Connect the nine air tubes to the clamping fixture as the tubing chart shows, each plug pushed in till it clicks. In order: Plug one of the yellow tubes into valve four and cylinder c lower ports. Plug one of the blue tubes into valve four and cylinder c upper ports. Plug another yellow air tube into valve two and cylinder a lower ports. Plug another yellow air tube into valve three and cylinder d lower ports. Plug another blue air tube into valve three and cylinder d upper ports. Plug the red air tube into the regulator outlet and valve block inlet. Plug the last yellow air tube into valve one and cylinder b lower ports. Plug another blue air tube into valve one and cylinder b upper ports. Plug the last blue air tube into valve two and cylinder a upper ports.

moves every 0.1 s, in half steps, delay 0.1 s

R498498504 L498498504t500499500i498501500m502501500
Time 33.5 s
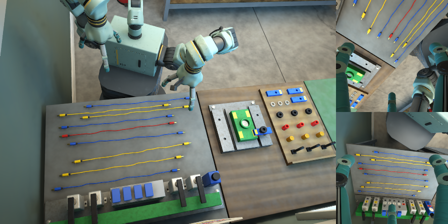C563 R461687403500600500597500475142t500418647i571541647m429541647e430667452 L541701373500600500403500525142t500582647i571459647m429459647e580678419

Lt500495500i492504501m508504501
Lt500487503i476514506m524514506
Lt500486503i473515505m527515505
Lt500485503i473516503m527516503
Lt500489501i474516499m526515499
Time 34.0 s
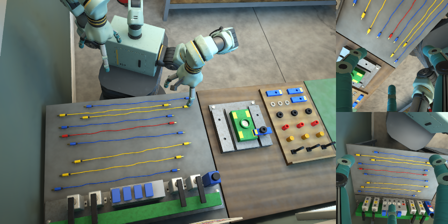C563 R462687403500600500597500475142t500418647i571541647m429541647e430667452 L541701373500600500403500525105t500569649i548472652m452472652e580678419

Lt500490500i474515496m526515496
Lt500491499i477513495m523513495
Lt500489497m515509496
Lt500489497
hold
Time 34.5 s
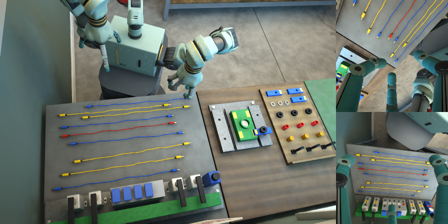C563 R462687403500600500597500475142t500418647i571541647m429541647e430667452 L541702373500600500403500525044t500552648i517490647m483490647e580678419

Lt500497499
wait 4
L497494503
L496494505
hold
L498496506
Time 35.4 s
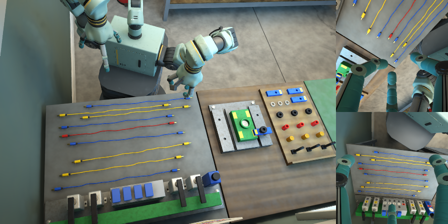C563 R462687403500600500597500475142t500418647i571541647m429541647e430667452 L541701373500600500403500525038t500547647i515491647m485491647e580678419

hold
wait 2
Rt500504500i494496501m506496501
Rt500513503i479488506m521488506
Rt500513503i473485506m527485506
Rt500514503i473485504m527485504
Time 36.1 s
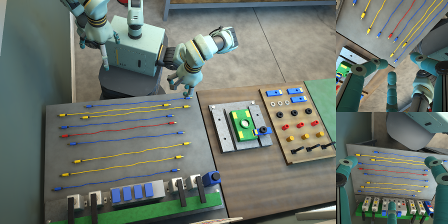C563 R462687403500600500597500475126t500426648i560534650m440534650e430667452 L540701374500600500403500525038t500547647i515491647m485491647e580678419

Rt500511501i473485500m527485500
Rt500509500i474485497m526485497
Rt500509499i476486495m524486495
Rt500511498i483490495m517490495
Rt500512497
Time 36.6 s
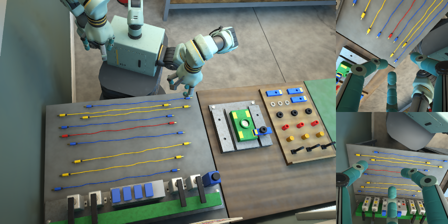C563 R462687403500600500597500475055t500443650i521512649m479512649e430667452 L541701374500600500403500525038t500547647i515491647m485491647e580678419

hold
Ri499499499m501499499
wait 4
R496498505
hold
hold
R498498506
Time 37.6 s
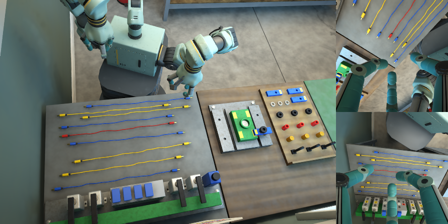C563 R461687403500600500597500475038t500453647i515509646m485509646e430667453 L541701373500600500403500525038t500547647i515491647m485491647e580678419

hold
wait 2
R498496504 L499494502
R498488504e503492499 L499488502e499492497
R499478502e502480496 L498478504e499480497
R499466502e500466496 L498466504e500468496
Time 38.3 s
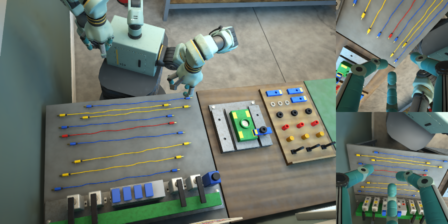C563 R461686403500600500597500475038t500453647i515509646m485509646e430667453 L541700373500600500403500525038t500547647i515491647m485491647e580678419

R497454501e500456496 L498454504e500456496
R497442503e509448499 L498442504e494446498
R498432504e539438516 L498432504e488438502
R498428504e555436523 L498428504e485436505
R500434504e533438514 L498434504e491438501
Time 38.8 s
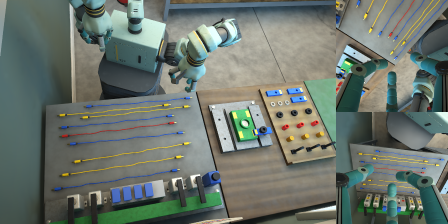C563 R461676403500600500597500475038t500453647i515509646m485509646e432657454 L540690373500600500403500525038t500547647i515491647m485491647e579668420

R498440504e506444500 L498438504e497444497
R497444503e496446494 L497442501e498446495
R496444500e502446496 L496442500e497446497
R497442503e509446499 L497442501e496444498
R500440504e512444503 L500440504e498444499
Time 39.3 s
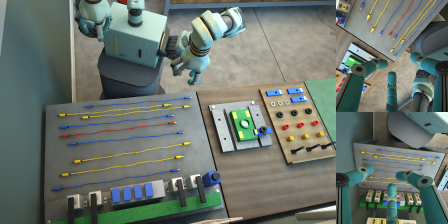C563 R461663403500600500597500475038t500453647i515509646m485509646e436645456 L540677373500600500403500525038t500547647i515491647m485491647e578656420

R500442504e494446493 L500444504e502446496
R500442504e490446492 L500442504e502446494
R497442503e489446491 L497444503e500446494
R495440502e508444501 L497438503e497442497
R497440503e509444499 L497440503e496444498
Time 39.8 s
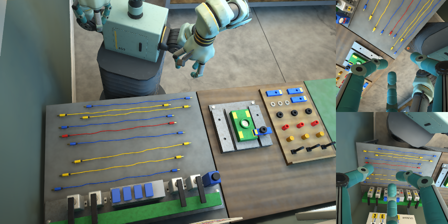C563 R461651403500600500597500475038t500453647i515509646m485509646e436633456 L541666373500600500403500525038t500547647i515491647m485491647e578644420

R498442504e502446496 L498440504e499444497
R500442504e500446496 L500442504e499446497
R498442504e498446495 L498442504e499446497
R497442503e502446496 L497442503e497444497
R497442503e496446494 L497442503e498446495
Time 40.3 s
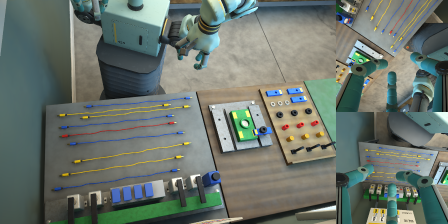C563 R461640403500600500597500475038t500453647i515509646m485509646e437621456 L541654373500600500403500525038t500547647i515491647m485491647e578632420

R497442503e494446493 L498442504e500446496
R498446504e473448482 L498446504e503448493
R498454504e450454470 L498452504e511454489
R498466504e457464473 L498464504e509464489
R497478503e474478485 L497476503e506478492
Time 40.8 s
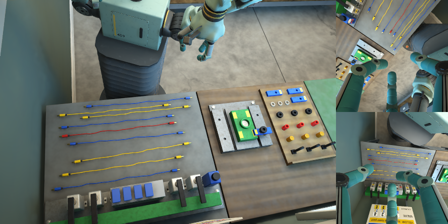C563 R461629403500600500597500475038t500453647i515509646m485509646e433610454 L541643374500600500403500525038t500547647i515491647m485491647e579621420

Re494492493
L498494504
L500496504
hold
hold
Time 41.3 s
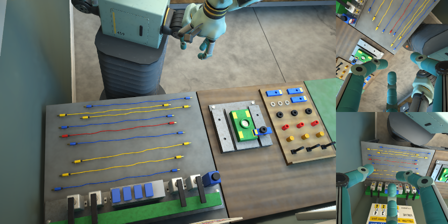C563 R461627403500600500597500475038t500453647i515509646m485509646e430607453 L541641373500600500403500525038t500547647i515491647m485491647e580618419

hold
B500501501
B497508505
B493521512
B488535520
B485543525
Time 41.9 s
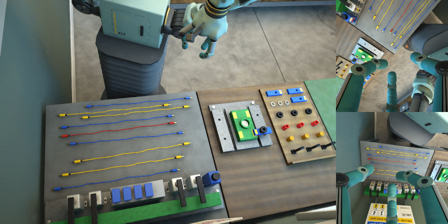C563 R463627402501600500597499476038t500453647i515509646m485509646e434607452 L543641374501600500403501524038t500547647i515491647m485491647e585618421

B484545525
B487539522
B491526515
hold
hold
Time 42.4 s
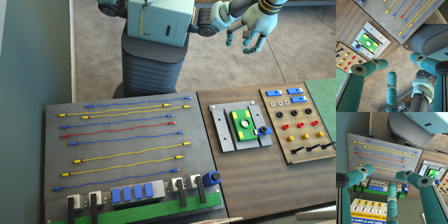C563 R498627404499600500599501485038t500453647i515509646m485509646e457607450 L580642382498600500401498515038t500547647i515491647m485491647e610618431

hold
hold
hold
hold
hold
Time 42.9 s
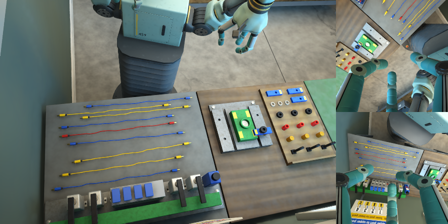C563 R490627403501600500599499484038t500453647i515509646m485509646e457607450 L572641381501600500401501516038t500547647i515491647m485491647e610618431

hold
hold
hold
hold
hold
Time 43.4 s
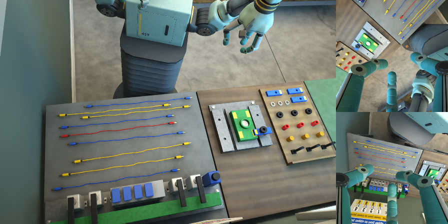C563 R493627403500600500599500484038t500453647i515509646m485509646e457607450 L575641381500600500401500516038t500547647i515491647m485491647e610618431

hold
R504498506 L503498503
R498498504
L489502500500504500500
L483506495500506500500e495500491
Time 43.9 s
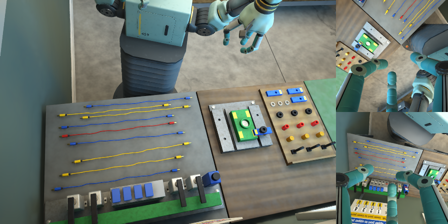C563 R494627403500600500599500484038t500453647i515509646m485509646e457607450 L576641381500600500401500516038t500547647i515491647m485491647e610618431

L480510492500510500500e494502489
L477514488501514503500e491502485
L469520487500518504500e491504481
L459526483501520509500e490504476
L446530480499522513500e489506474
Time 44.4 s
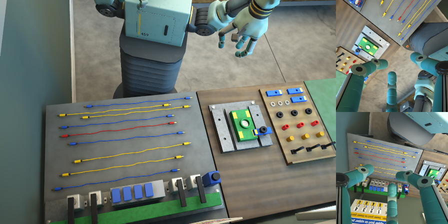C563 R493627403500600500599500484038t500453647i515509646m485509646e458607450 L572644379499600501403498523038t500547647i515491647m485491647e609618429

L434534477500522515500e489506469
L421538476500524520500e486508466
L410540478500522526500e487510464
L397540481501520533500e487512464
L387538485504516538500e486514462
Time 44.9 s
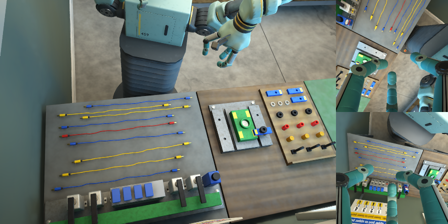C563 R493627403500600500599500484038t500453647i515509646m485509646e457607450 L558652374488599502409488539038t500547647i515491647m485491647e606620423

L376534490506512544500e484514461
L369528493508508549500e485516459
L361522496513502553500e485518459
L358512497516494556500e485518457
L359504500521488559500e485520457
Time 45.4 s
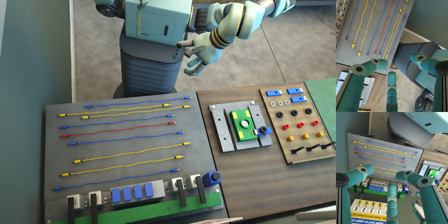C563 R493627403500600500599500484038t500453647i515509646m485509646e458607450 L532659371459591509420459545038t500547647i515491647m485491647e603622416

L364494498526480558500e486522460
L374488495528476557500e486524460
L384482488533470555500e486524460
L395480482536466550500e486524462
L406480476539462547500e486524462
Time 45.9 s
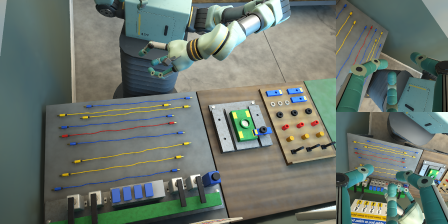C563 R493627403500600500599500484038t500453647i515509646m485509646e458607450 L503658370425565515440424525038t500547647i515491647m485491647e600626408

L420482469540460540500e487524464
L432486465539460536500e488522467
L444492462539462531500e489522469
L456498460537464526500e490520472
L464502461534466523500e489520474
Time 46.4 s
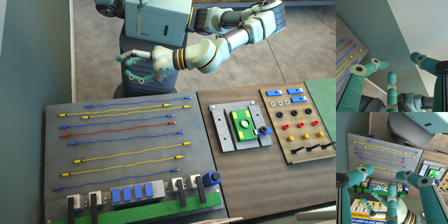C563 R493627403500600500599500484038t500453647i515509646m485509646e458607450 L486654363407537506462408487038t500547647i515491647m485491647e597630401

L473504465530470517500
L480506470527474513500
L486506477522480509500
L490506483517484507500
L493504491509490504500
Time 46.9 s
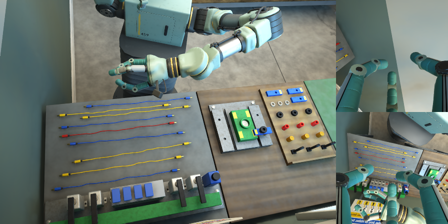C563 R493627403500600500599500484038t500453647i515509646m485509646e458607450 L480655354404526493479410461038t500547647i515491647m485491647e596633397

L495500496
hold
hold
hold
L499498502500498500500
L498498499504496502500
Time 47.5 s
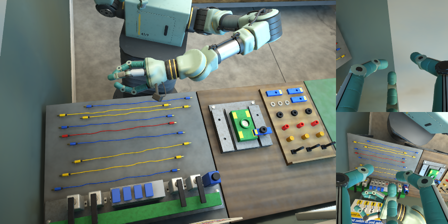C563 R493627403500600500599500484038t500453647i515509646m485509646e458607450 L480656353404524490482412456038t500547647i515491647m485491647e595634397

L496500494509492504500
L495502487518488508500
L492506477528482510500
L492512466538474512500
L492518458547468513500
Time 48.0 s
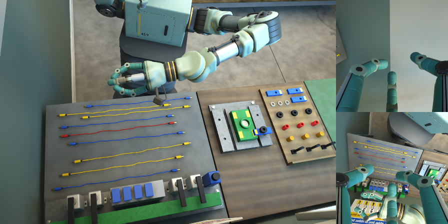C563 R493627403500600500599500484038t500453647i515509646m485509646e458607450 L479657349404522485490417445038t500547647i515491647m485491647e595635395

L495528450557460515500
L497542445565454516500
L503556441574448516500
L510576439580444516500
L517592444587440515500e487536469
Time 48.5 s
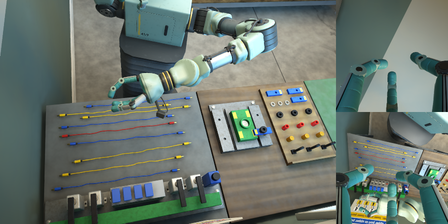C563 R493627403500600500599500484038t500453647i515509646m485509646e458607450 L479665337409523465520449416038t500547647i515491647m485491647e594639391

L526614452593436511500e488540467
L537630463597432506500e487540469
L549644477597430501500e487540469
L564654492596428494500e490540472
L584656502590426488500e497540475
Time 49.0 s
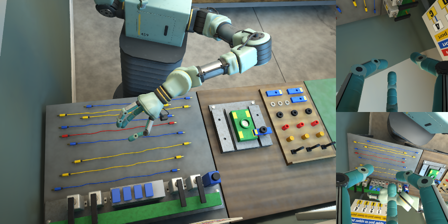C563 R493627403500600500599500484038t500453647i515509646m485509646e458607450 L486691327428548449562510422038t500547647i515491647m485491647e592647385

L605650509585428479500e507542479
L626640514576430473500e516542483
L642624518568436468500e524538488
L650606524560444464500e531536493
L651588528554452464500e534532497
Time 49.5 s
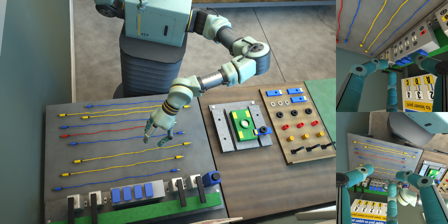C563 R493627403500600500599500484038t500453647i515509646m485509646e458607450 L511722329464584459593528475038t500547647i515491647m485491647e595655381

L646572535550460464500e535530499
L636558537546466467500e534528501
L620546539542472472500e532526502
R497500503 L603534539536478476500e527522503
L584526537530484480500e521518502
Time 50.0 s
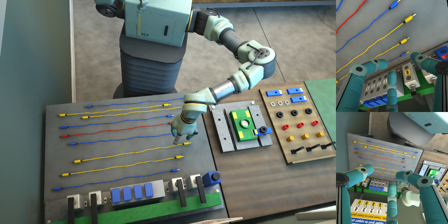C563 R493627403500600500599500484038t500453647i515509646m485509646e458607450 L541737336492599485599509508038t500547647i515491647m485491647e603661381

L564518533526488485500e517516501
L546512526520492489500
L527504518
L513500510506498496500
hold
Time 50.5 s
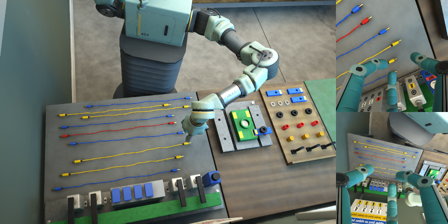C563 R493627403500600500599500484038t500453647i515509646m485509646e457607450 L553741342502600500599498516038t500547647i515491647m485491647e607664382

hold
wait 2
R497500501500498500500
R493502495501492498500
R489506489500486496500e494506484
R486508481500478494500e488508482
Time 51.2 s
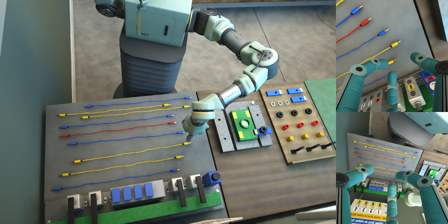C563 R493627403500600500599500486038t500453647i515509646m485509646e457607450 L553741342502600501599498516038t500547647i515491647m485491647e607663382

R483512473499472493500e485508479
R482516466498466490500e478510474
R481520457496460488500e474514470
R482524449494454482500e469516465
R483528441491450479500e466520462
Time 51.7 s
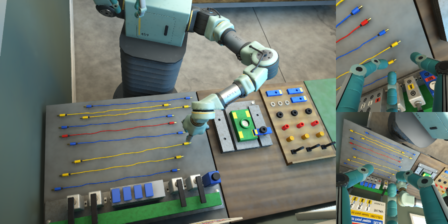C563 R490630396506600500600494506038t500453647i515509646m485509646e453608446 L553741342502600501599498516038t500547647i515491647m485491647e607663382

R486530434487448475500e460522460
R493532428484446470500e459526457
R497532423480448466500e456528456
R502532416475450461500e454532455
R506530412468452456500e452536454
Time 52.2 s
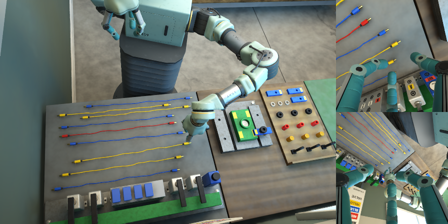C563 R489637382525597498588479543038t500453647i515509646m485509646e445612439 L553741342502600501599498516038t500547647i515491647m485491647e607663382

R511526407464458450500e450538453
R510520402461464449500e448542452
R508514397458472446500e448544454
R503506393455482447500e449548455
R496500390453492446500e449550457
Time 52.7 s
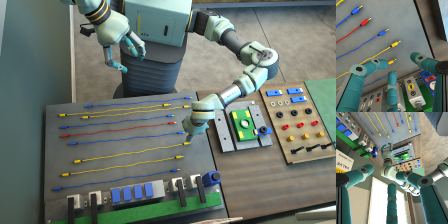C563 R492642361557581488560468573038t500453647i515509646m485509647e435620430 L553741342502600501599498516038t500547647i515491647m485491647e607663382

R486496388452502448500e450552460
R472496384454512448500e451552462
R457496385457520452500e452554465
R444498386461528458500e455554468
R430504388465534464500e458552470
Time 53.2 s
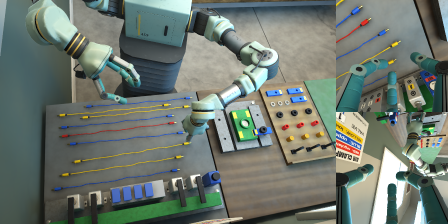C563 R490641336581547466550473583038t500453647i515509646m485509647e424630423 L553741342502600501599498516038t500547647i515491647m485491647e607663383

R418512394470538468500e461552473 L501498503
R411518402474540474500e464550476
R407524411479542478500e467548480
R408528420484542482500e471544481
R409534432488540486500e475540483
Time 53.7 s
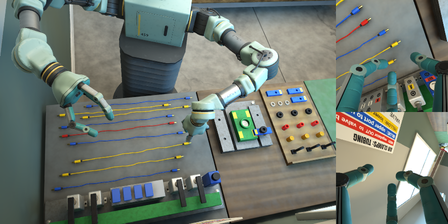C563 R474643313577519439564478573038t500453647i515509646m485509647e416639419 L553741342502600501599498516038t500547647i515491647m485491647e607664383

R415536443491536490500e480536485
R425534456495532491500
R437530465498528495500
R451522477500522496500
R465516485499514497500
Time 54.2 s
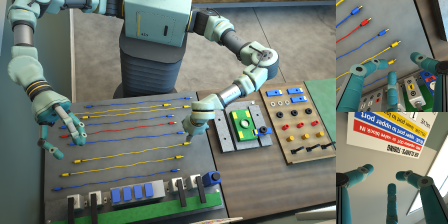C563 R456650300560510420579476556038t500453647i515509646m485509647e410646418 L553741342502600501599498516038t500547647i515491647m485491647e607664383

R481510494500508500500
R492504499500504500500
hold
hold
hold
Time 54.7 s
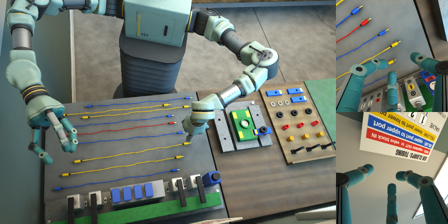C563 R451653297554509417582475551038t500453647i515509646m485509647e409648417 L553741342502600501599498516038t500547647i515491647m485491647e607663383

hold
hold
hold
R502496505
hold
hold
R501496503
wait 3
R502496505
R505490504497500501500
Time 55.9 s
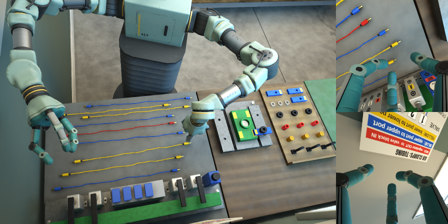C563 R451653297554509417582475551038t500453647i515509646m485509647e409648417 L553741342502600501599498516038t500547647i515491647m485491647e607664383

R511480505495498502500
R517468505490498502500
R525456508488496504500
R530444510483496504500
R534432512479496504500
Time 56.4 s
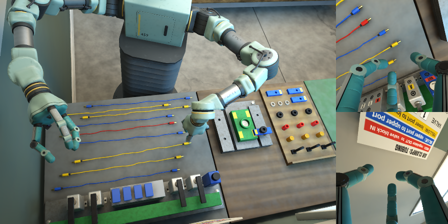C563 R454647298555506417582479553038t500453647i515509646m485509647e410647417 L553741342502600501599498516038t500547647i515491647m485491647e607663383

R538420514477496503500
R541408517472496504500e511506485
R540396519471496503500e511508485
R532396516469502496500e510512482
R511426500480510485500e508516480
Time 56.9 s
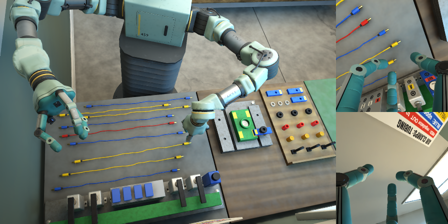C563 R462629300558492419581491558038t500453647i515509646m485509647e411646417 L553741342502600501599498516038t500547647i515491647m485491647e607663383

R488480482497516475500e505524478
R469532465512520470500e503528477
R459570457525522471500
R454596455531524472500
R450614458537526474500
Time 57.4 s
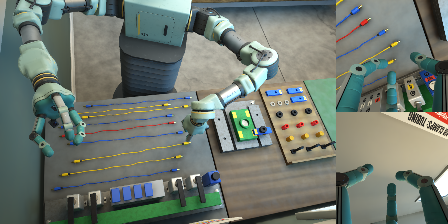C563 R458630294545486412585476547038t500453647i515509646m485509647e411650414 L553741342502600501599498516038t500547647i515491647m485491647e607664383

R448632463542526476500e500528480
R450644470546526478500e503524482
R451660477550526478500e503526482
R455676488557528478500e505526483
R461682501560526482500e505526483
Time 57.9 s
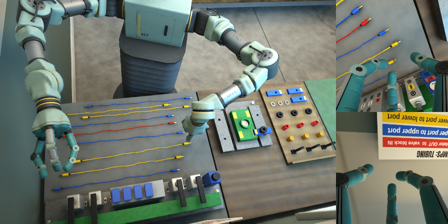C563 R447660286528509404585451520038t500453647i515509646m485509647e410656411 L553741342502600501599498516038t500547647i515491647m485491647e607663383

R465686516563524485500
R468690530565522490500
R470688542566520497500
R469674548567516511500
R471650549566508523500
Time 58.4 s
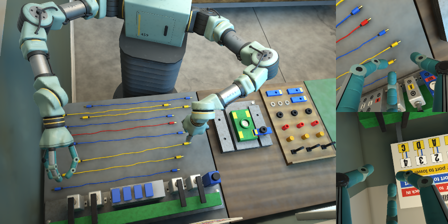C563 R439700290514549414581444481038t500453647i515509646m485509646e410660409 L553741342502600501599498516038t500547647i515491647m485491647e607663383

R474620546562498534500
R480594544556488536500
R485574546552482537500
R489562547550476532500e534538464
R494554552549472529500e534540466
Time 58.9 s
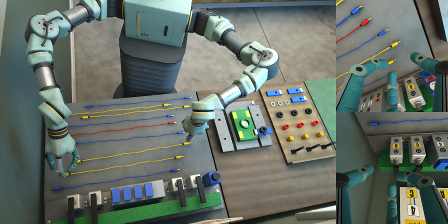C563 R434725299500581442591476467038t500453647i515509646m485509646e415666403 L553741342502600501599498516038t500547647i515491647m485491647e607663383

R497550553548470524500
R501544555546468519500
R504536554543468516500
R506530552538468512500
R508524549536468508500
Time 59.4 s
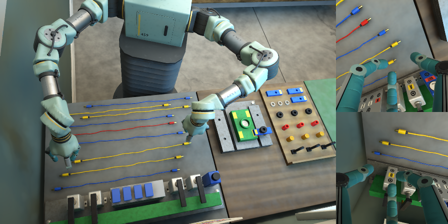C563 R433735310496596471599499485038t500453647i515509646m485509646e420672398 L553741342502600501599498516038t500547647i515491647m485491647e607663383

R509520547533468505500
R508516542529470503500
R506514537525474502500
R507512531522478500500
R506508526517482501500
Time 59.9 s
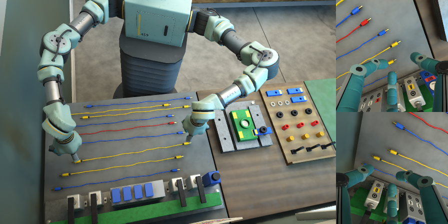C563 R435740319497600492600504507038t500453647i515509646m485509646e424676395 L553741342502600501599498516038t500547647i515491647m485491647e607663383

R504504521513486499500
R501502518509488499500
hold
hold
hold
